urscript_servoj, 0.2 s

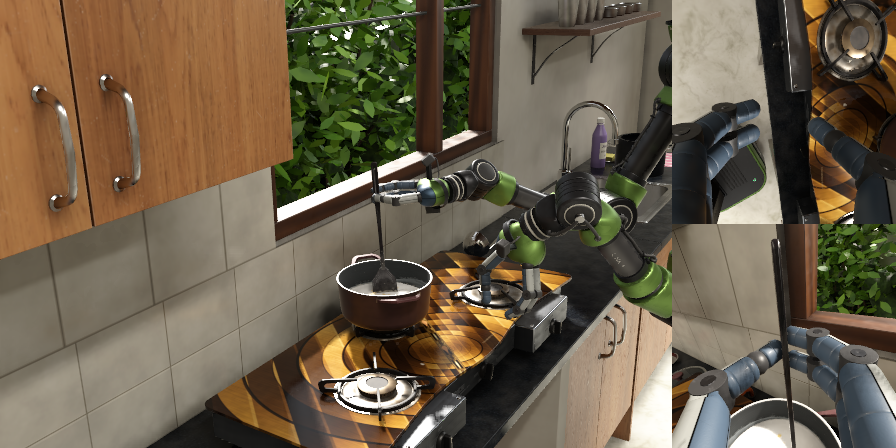R joints -25 24 91 48 -38 50, 748 115 1156, 98 21 -6, 21 -98 0, 0, tips 0 -8 144, 12 8 146, -12 8 146. L joints 35 4 135 39 -99 130, 463 399 1051, 28 13 -95, 84 -51 17, 41, tips 0 30 146, 12 -28 147, -12 -28 146. Torso joints 648. Base. Camera 393 1698 1638, 26 -91 -32, -96 -26 -4
servoj([-0.4411, 0.4117, 1.5913, 0.8345, -0.6598, 0.8671]) # right
rq_move(255) # right
set_thumb([0.000, -0.008, 0.144]) # right
set_index([0.012, 0.008, 0.146]) # right
set_middle([-0.012, 0.008, 0.146]) # right
servoj([0.6166, 0.0724, 2.3577, 0.6767, -1.7220, 2.2644]) # left
rq_move(173) # left
set_thumb([0.000, 0.030, 0.146]) # left
set_index([0.012, -0.028, 0.147]) # left
set_middle([-0.012, -0.028, 0.146]) # left
set_torso([0.648])
set_base([0.000, 0.000, 0.0000])

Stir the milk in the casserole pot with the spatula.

servoj([-0.4533, 0.5131, 1.4313, 0.8777, -0.6121, 0.8068]) # right
set_thumb([0.000, 0.014, 0.133]) # right
set_index([0.012, -0.014, 0.134]) # right
set_middle([-0.012, -0.015, 0.133]) # right
servoj([0.6173, 0.0721, 2.3586, 0.6765, -1.7234, 2.2642]) # left
set_thumb([0.000, 0.029, 0.146]) # left
set_index([0.012, -0.029, 0.147]) # left
set_base([0.000, 0.000, 0.0001])
